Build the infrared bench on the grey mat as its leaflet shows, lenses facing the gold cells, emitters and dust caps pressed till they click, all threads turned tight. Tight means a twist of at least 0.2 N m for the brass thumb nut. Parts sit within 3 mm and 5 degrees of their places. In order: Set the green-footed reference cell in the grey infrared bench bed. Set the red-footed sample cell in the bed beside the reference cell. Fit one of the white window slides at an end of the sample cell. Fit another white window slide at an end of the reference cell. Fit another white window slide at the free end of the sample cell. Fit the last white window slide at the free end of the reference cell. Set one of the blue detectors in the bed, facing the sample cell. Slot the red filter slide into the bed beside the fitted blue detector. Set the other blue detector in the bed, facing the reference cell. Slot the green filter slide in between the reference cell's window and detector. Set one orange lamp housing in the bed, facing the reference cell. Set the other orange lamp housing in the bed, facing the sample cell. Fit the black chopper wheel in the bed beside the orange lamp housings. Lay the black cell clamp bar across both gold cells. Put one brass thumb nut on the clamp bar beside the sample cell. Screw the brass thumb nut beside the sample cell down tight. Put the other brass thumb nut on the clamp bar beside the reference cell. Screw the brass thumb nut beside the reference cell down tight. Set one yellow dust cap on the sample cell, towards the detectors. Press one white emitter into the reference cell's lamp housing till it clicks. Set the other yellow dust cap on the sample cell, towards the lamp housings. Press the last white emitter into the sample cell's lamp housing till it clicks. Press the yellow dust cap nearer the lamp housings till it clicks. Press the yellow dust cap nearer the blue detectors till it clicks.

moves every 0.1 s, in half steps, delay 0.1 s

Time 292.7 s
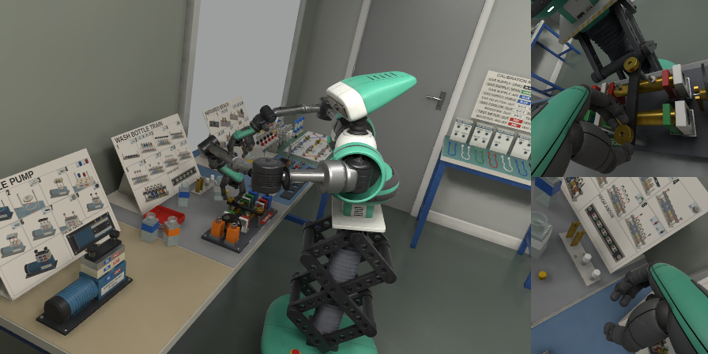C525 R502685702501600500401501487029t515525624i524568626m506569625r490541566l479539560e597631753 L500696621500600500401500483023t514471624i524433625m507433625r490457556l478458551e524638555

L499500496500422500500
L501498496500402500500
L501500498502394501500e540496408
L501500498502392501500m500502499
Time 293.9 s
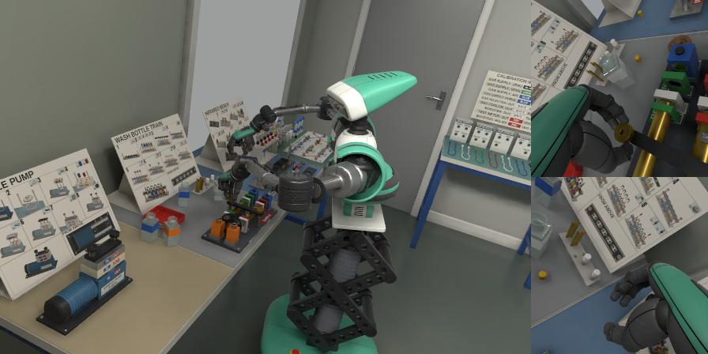C525 R502685702501600500401501487029t515525624i524568626m506569625r490541566l479539560e597630753 L501696620501600499557499418024t514471624i524433625m507432625r490457556l478458551e542630521

L500500500500408500500i500502500
L500500500499402502500
L499498502499396502500e452506563
L499498504499392502500i499503499m500499500
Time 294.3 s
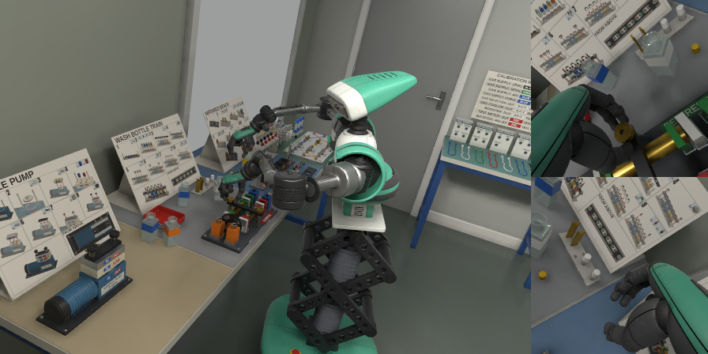C525 R502684702501600500401501487029t515525624i524568626m506569625r490541566l479539560e597630753 L501696620501600500596499474023t514471624i524433625m507434625r490457556l478458551e536632529

L499498504500392500500m500499500e446508590
L501500502500392500500
L501500502498392499500t500499500e460502599
L501500504499392498500e467470601
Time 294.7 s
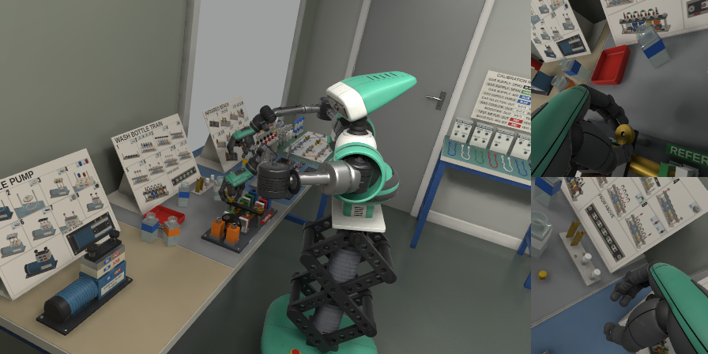C525 R502685702501600500401501487029t515525624i524568626m506569625r490541566l479539560e597631753 L501696621500600501587499550023t514472624i523435625m507433625r490457556l478458551e526635548

L501498504498394499500t501501500i500499500r500502505l500502504e477444597
L499498502498408499500i500498500m500504500r500503510l501503509e488444582
L499496502498430499500l501502508e496456555
L500498500501458498500i500498500m500504500e499476531
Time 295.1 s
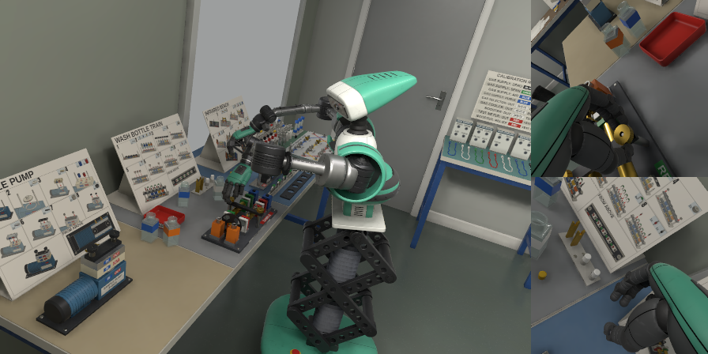C525 R502685702501600500401501487029t515525624i524568626m506569625r490541566l479539560e597630753 L501696621499600500535500594024t514473624i523433625m507435625r490460565l479461559e523624564

L500500500501482498500t501491499i500502500m499503499l500499501
L500498500t503478494i499509498m499509496r500499498l500499498
Lt504472490i499513497m499512494r500500497l501500497
Lt503475490i499510497l501499497
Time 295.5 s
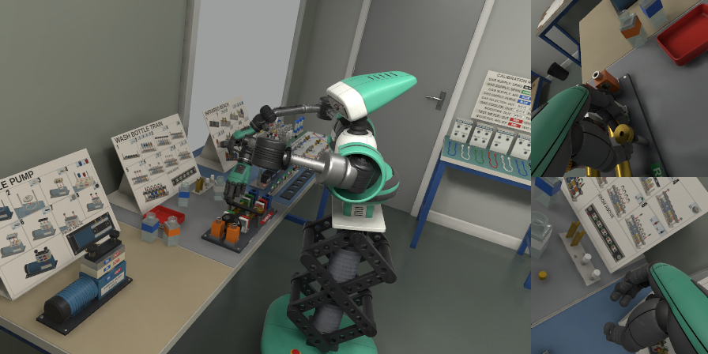C525 R502685702501600500401501487029t515525624i524568626m506569625r490541566l479539560e597631753 L501696621500600500531500595018t515469624i523435624m506436625r490459564l479461558e523623566

L498498499500514500500t503474489i498511496m500513494r500500497l501499498e503482497
L498498499500534500500t503472488i498513496m500514494r500500497l500500498e507464492
L501498498501558502500t504471488l500500498
L501498498500578500500t504472488r500499497l500500498e512466460
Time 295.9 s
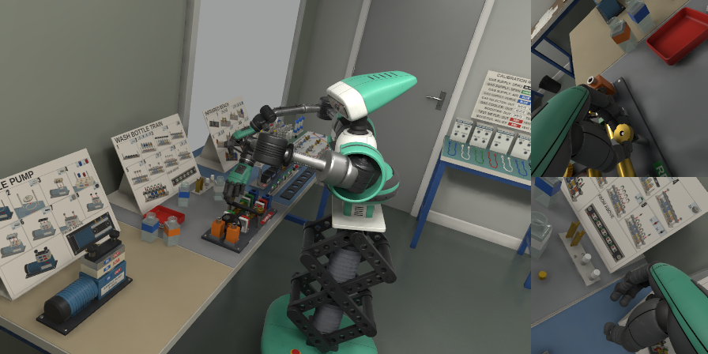C525 R502684702501600500401501487029t515525624i524568626m506569625r490541566l479539560e597630753 L501696621500600500552500586017t515468623i523435624m507437625r490460561l479460555e524618564

L499498498500590500500t503473489m499513494r500499497l500499498
L499498498500592500500t502475489i498512496m499512494l500499498e518490428
L499498498500592500500t502476490i499511496m499511495r500499498l500499498
L499498498500594500500t502477491e529494417
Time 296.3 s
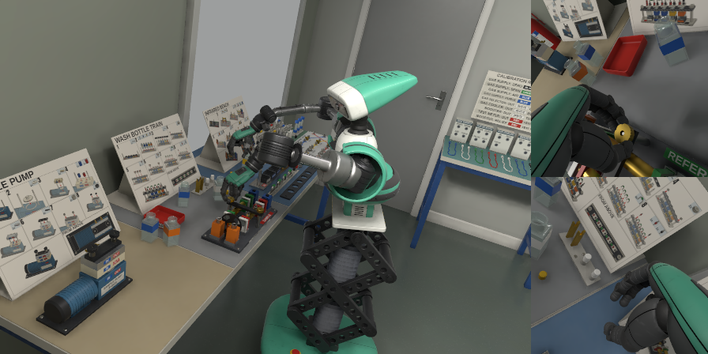C525 R502685702501600500401501487029t515525624i524568626m506569625r490541566l479539560e597631753 L501696621501600500593499536017t515469623i523435624m506437624r490459558l478459552e527615550

L499498498500594500500l500499499
L499498498502592501500t501475491r500499499e541498418
L499498498502592501500
L500498500500594500500
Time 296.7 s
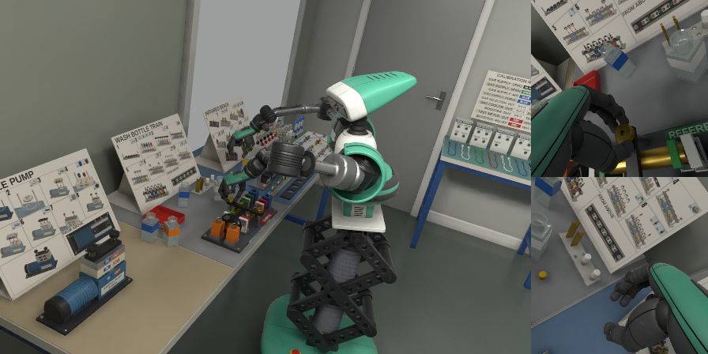C525 R502684702501600500401501487029t515525624i524568626m506569625r490541566l479539560e597631753 L501696620501600500595499469017t516468624i524435624m506438624r490458556l478458551e535615534

L500498500500590500500
L500498500502582499500t500478491m500509496r500499499
L500498500502570501500
L502498501502548501500
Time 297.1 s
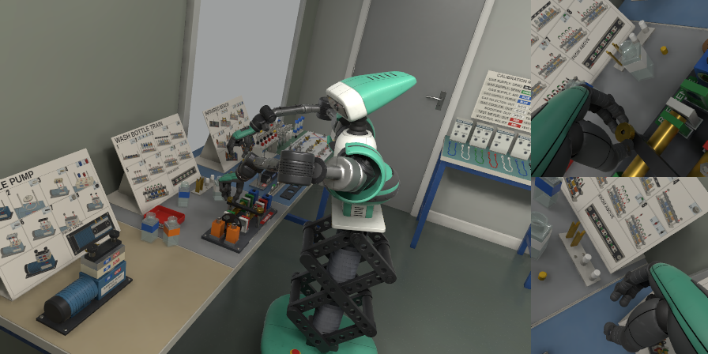C525 R502685702501600500401501487029t515525624i524568626m506569625r490541566l479539560e597631753 L501696620501600500562499421017t517468623i524434624m506438624r490457556l478458551e541615526

L502498501500532500500t498477490i498515496m500509496
L502498501500492500500
hold
hold
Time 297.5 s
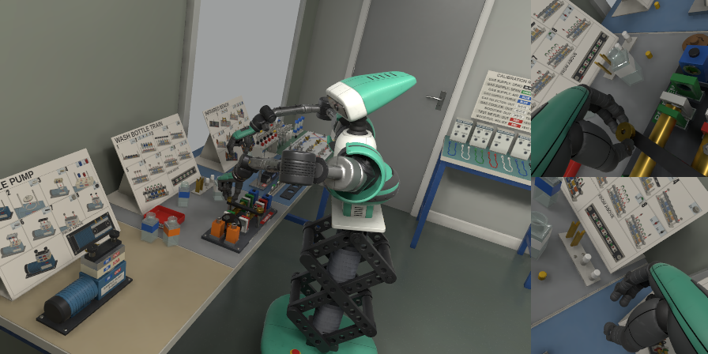C525 R502685702501600500401501487029t515525624i524568626m506569625r490541566l479539560e597631753 L501696620501600500559500419016t517468623i524434625m506438624r490457556l478458551e541615526

hold
hold
Lt498476490i498515495
Lt498473488i498516494m499511495
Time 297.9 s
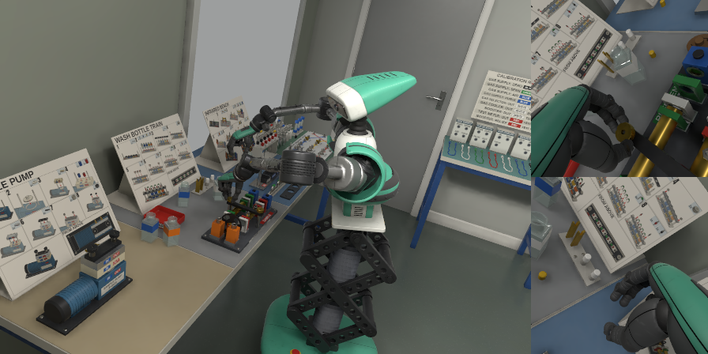C525 R502685702501600500401501487029t515525624i524568626m506569625r490541566l479539560e597631753 L501696620501600500559500419016t516468623i524434625m506438624r490457556l478458551e541615526

Li498517494
L500498500500512500500e502510494
L500498500500528500500e501522490
L500498500500538500500
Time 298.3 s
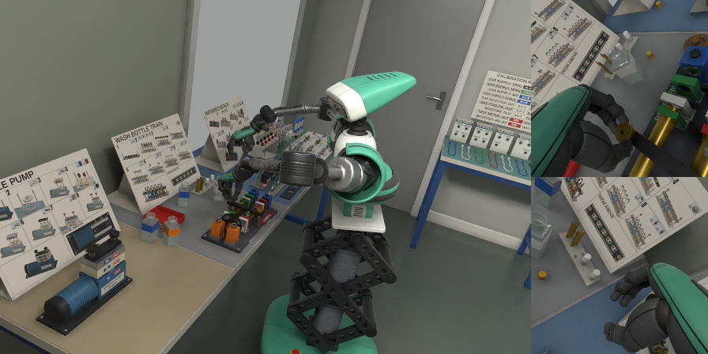C525 R502684702501600500401501487029t515525624i524568626m506569625r490541566l479539560e597631753 L501696620501600500549499413016t515467623i524433625m505439624r490457556l478458551e541617525

L500498500499540502500
L502498501499534502500
L500498500500524500500
L500498500500516500500
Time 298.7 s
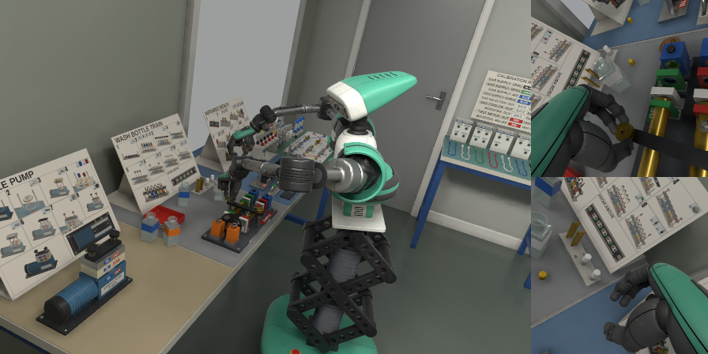C525 R502685702501600500401501487029t515525624i524568626m506569625r490541566l479539560e597631753 L500696620500600500531500405015t517467623i524434625m505439624r490457556l478458551e541620525

L502498501500514500500t496473488m501509496
L502498501500514500500
L502498501500514500500t495474489i497518494
L502498501500514500500
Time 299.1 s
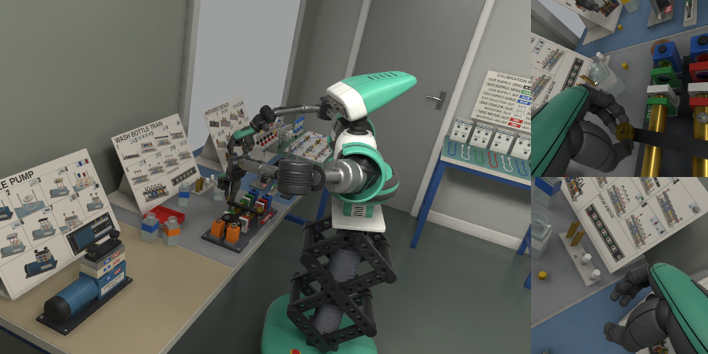C525 R502685702501600500401501487029t515525624i524568626m506569625r490541566l479539560e597631753 L500696620500600500522500402016t518467623i525434625m505439624r490457556l478458551e540621525

L502498501500516500500
L502498501500516500500t494474488
L502498501500498500500
hold
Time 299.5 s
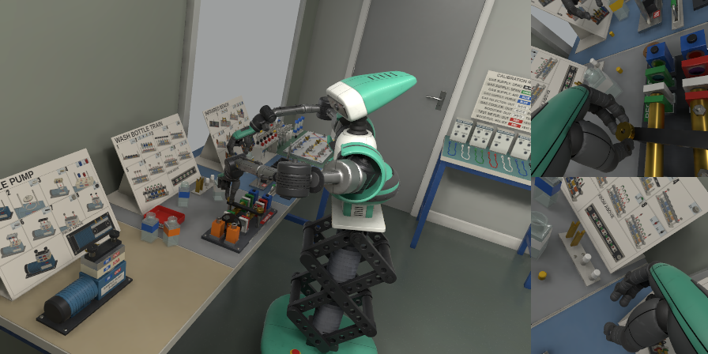C525 R502685702501600500401501487029t515525624i524568626m506569625r490541566l479539560e597631753 L500696620500600500517500401016t518467623i525434625m505439624r490457556l478458551e540623525

Lt493474488
hold
hold
Lt496475490i497517494m500509496
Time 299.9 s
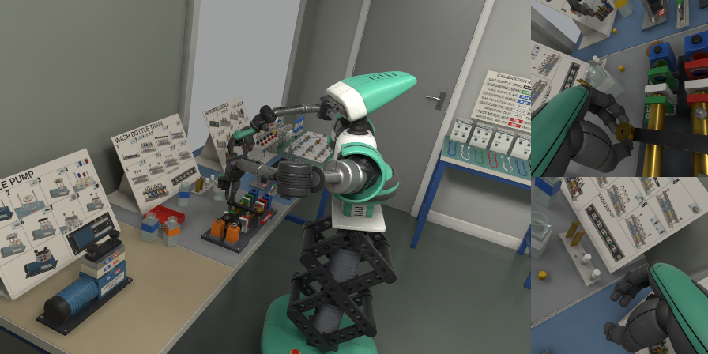C525 R502685702501600500401501487029t515525624i524568626m506569625r490541566l479539560e597631753 L500696620500600500519500402016t516467623i525434625m505439624r490457556l478458551e540622525

Lt496488496i498508498m501504498
Lt501500500i499500500m501500500
Lt500501500i500499500m500499500
Lt500501500i500499500m500498500
Lt499501500i500498500m500498500
Lt499502500m500498500
L500500500
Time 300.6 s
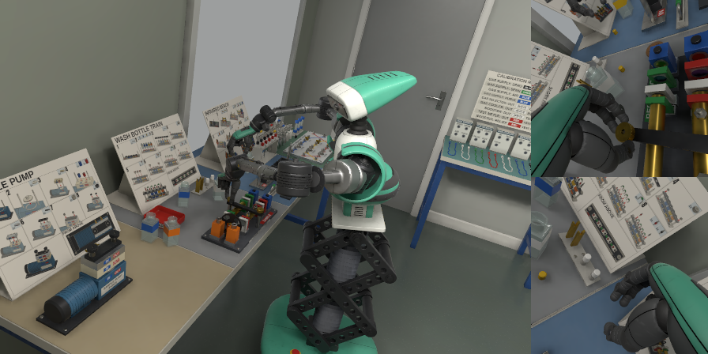C525 R502685702501600500401501487029t515525624i524568626m506569625r490541566l479539560e597631753 L500696620500600500518500402023t517471623i525430625m505435625r490457556l478458551e540622525

hold
Li500502500
Li500503500
hold
hold
hold
Li500502500
Li500502499
hold
Li500502499
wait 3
Li499502500
hold
Li499503500
hold
Li499503499
L501500498
hold
hold
Li500503499
hold
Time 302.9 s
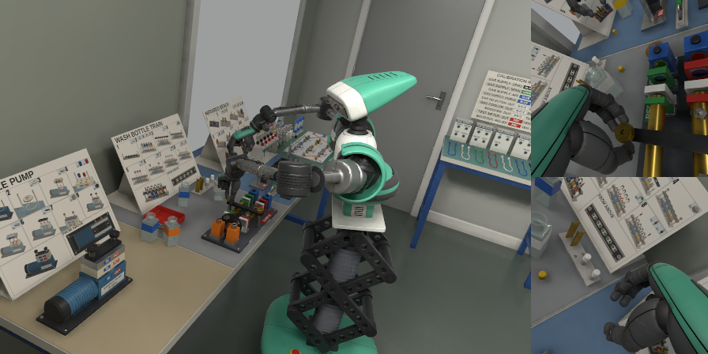C525 R502685702501600500401501487029t515525624i524568626m506569625r490541566l479539560e597631753 L500696620500600500518500402022t517471623i525433625m505435624r490457556l478458551e540623525

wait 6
Lm500501499
hold
hold
hold
hold
Li499504500
hold
hold
hold
R498496508500486500500t500502500i500497499m500499500
R497492518500470500500t500505500i500495499m500495500 L501496498m500500501
R495496530500456500500i500496500 L501478498
R493502536500446500500t500501500i500501500m500501500 L500460500
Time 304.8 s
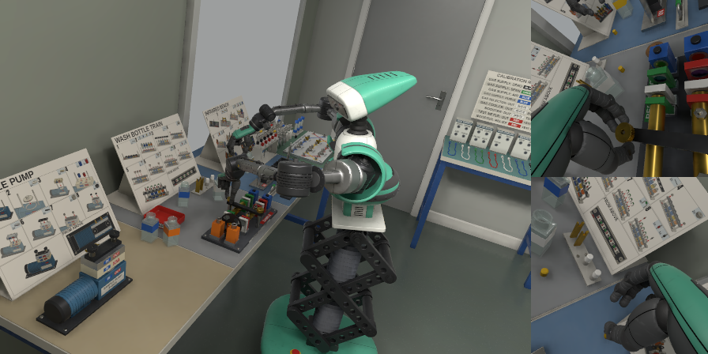C525 R501684706501600500405501468021t515529624i524564625m506565625r490541566l479539560e599631753 L500694620500600500518500402023t517472623i525433625m505434625r490457556l478458551e540622525

R490510539500440500500t500508498i499497499m500497499r500500499l500500499 L495454511500498500500i499504498
R490518539500438500500t500501500i500499500m500498500r500499500l501500500 L489460528500494500500t499502500i500498500m500498500r500502502l500501502
R490532539500438500500t500505499i499497500m500497499 L475468555500490500500i500496501m501497500r500501504l500501503e471470548
R492544539500438500500t501512497i499494499m500494498r500500497l500500498 L464476579500488500500t499502500i500496501r500503504l501502505
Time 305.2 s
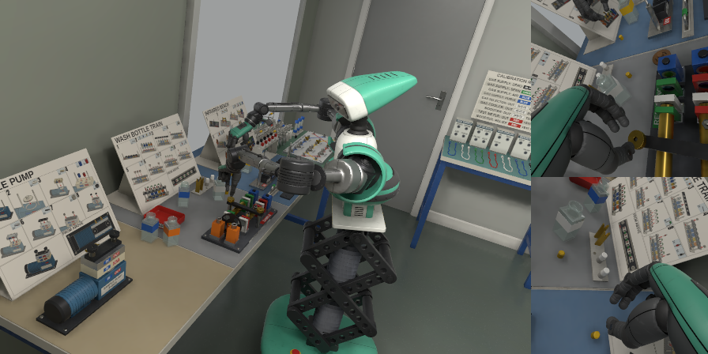C525 R499687713501600501424501435016t515532624i524563625m506563625r490540566l479539559e595632753 L499687624500600500521500402023t516472624i524435624m505434625r490458557l478459552e538618529

R493566538500442500500t500501500i500499500m500499500r499500500l499500500 L459484594500484500500t499502501r500501506l501501503
R493580531500450500500t499494502i501502501m500502502r500500501l500500501e455520484 L458490598500484500500r500501503l501502503
R496578520500466500500i501504501m500503502r500500502e465518485 L458496596499484502500i500499500m500499500r500500502l501501503
R499562510501482502500e476516491 L460500590501484502500r500500502
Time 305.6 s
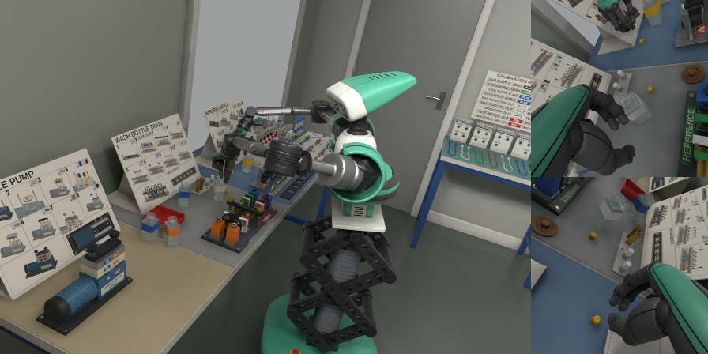C525 R498701720501600500454501411014t515533624i524562625m506562625r490540566l479539560e586637750 L490684643501600499531499405028t515475624i524432625m506432625r490460562l479461557e529614548

R501536502 L470506570501488502500l500500502
R502512501 L479508548501492502500r500500502
L489504524501494502500r500500502l500500501
L496502507
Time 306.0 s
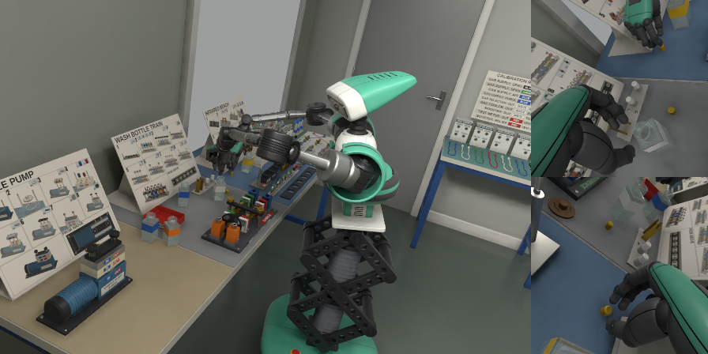C525 R498708721500600501459500409018t514530625i524563625m506563625r490540566l479539560e585638749 L484685657500600499539499408028t515475625i524432625m506431625r490460565l479461559e525614560

R501498498
hold
hold
R499502498
R498506493498498499500
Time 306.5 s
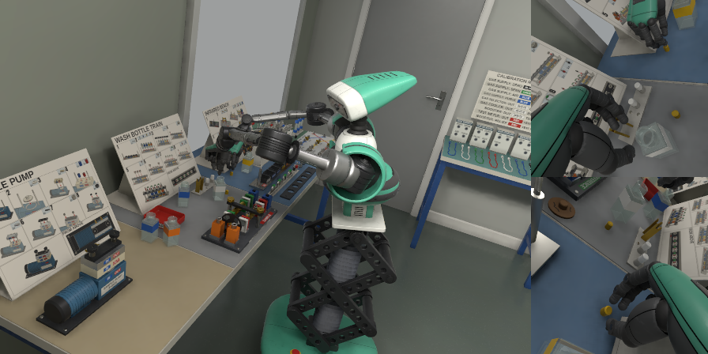C525 R498707721500600501458501409018t514530625i524563625m506563625r490540566l479539560e585638749 L484685657500600500540500408028t515475625i524432625m506431625r490460566l479461560e525614560

R498508491
R498508493
R499510496
R501510498
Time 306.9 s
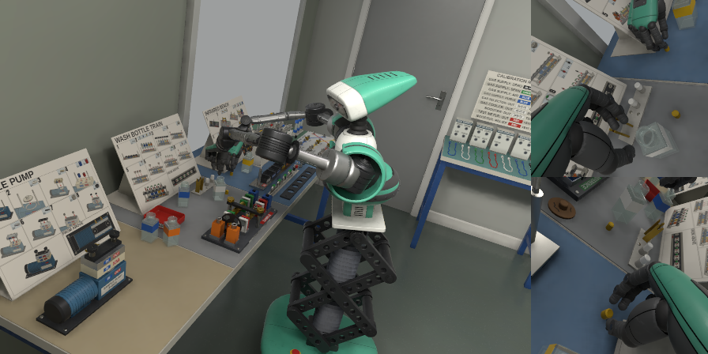C525 R497709719500600500459500409018t514530625i524563625m506563625r490540566l479539560e584639749 L484685657500600500540500408028t515475625i524432625m506431625r490460566l479461560e525614560

R500510500
R500510500
R500512500
R500512500
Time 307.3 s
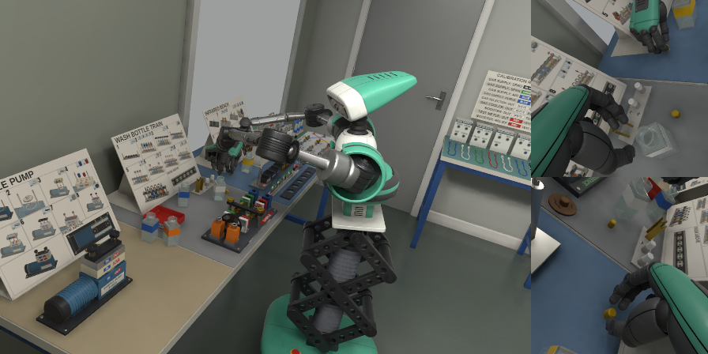C525 R497712719500600500459500409018t514530625i524563625m506563625r490540566l479539560e583640748 L484685657500600500540500408028t515475625i524432625m506431625r490460566l479461560e525614560

R500510500
R501510498
R502510499
R502512501
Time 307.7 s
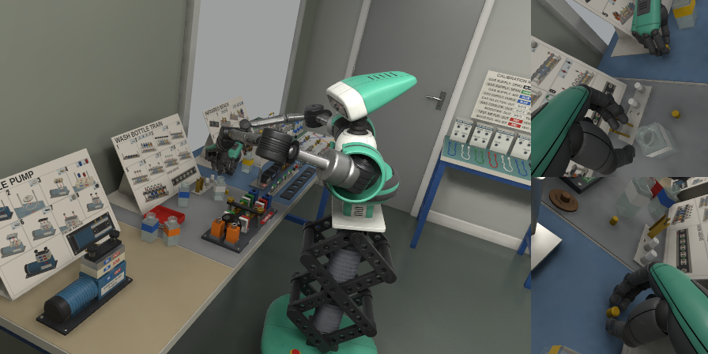C525 R497714719500600500459500409018t514530625i524563625m506563625r490540566l479539560e583641748 L484685657500600500540500408028t515475625i524432625m506431625r490460566l479461560e525614560

R500510500
R500500500
hold
hold
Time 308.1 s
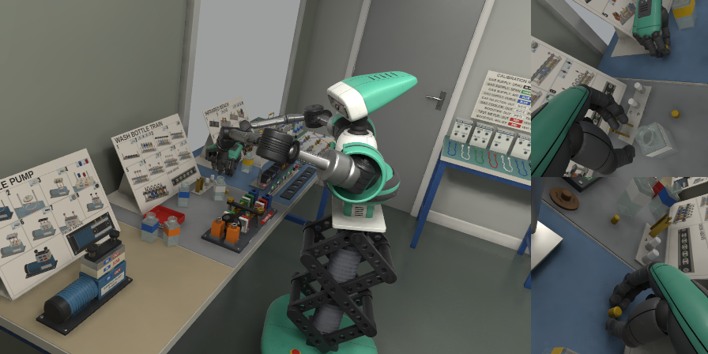C525 R497715719500600500459500409018t514530625i524563625m506563625r490540566l479539560e583641748 L484685657500600500540500408028t515475625i524432625m506431625r490460566l479461560e525614560

hold
Rt500500499
hold
Li500499501
Lt500507501i499491502m500507496
Lt500519502i497479502m499518482
